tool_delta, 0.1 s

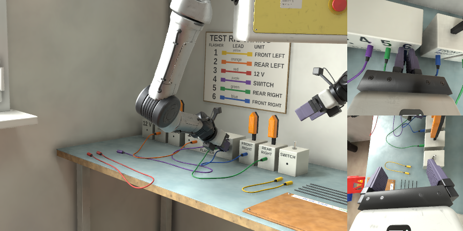R 422 229 1436, -69 61 39, 56 12 82, 94. L 197 398 1695, 60 56 58, 69 0 -72, 10. Base. Camera 456, 0 17 99, 100 -2 0

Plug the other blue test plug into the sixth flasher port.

R500499500 L498500498500500500517 B500500500
